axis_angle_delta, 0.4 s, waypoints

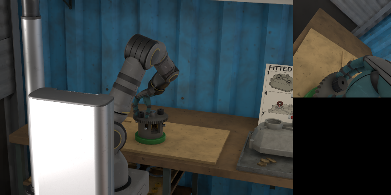R 464 26 125, 0 1 -100, 42 91 0, 34, tips 14 19 104, 21 63 106, 6 67 107. Base. Camera -1179 -528 760, 90 30 -31, 32 -95 2

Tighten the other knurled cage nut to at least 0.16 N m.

position: 1.7 2.2 -0.1; rotation: -0.47 -0.25 -0.84 0.6; gripper: 2.8; thumb: -0.1 0.0 0.0; index: -0.2 -0.3 0.0; middle: -0.1 -0.8 -0.2
base: 0.0 0.0 -0.1
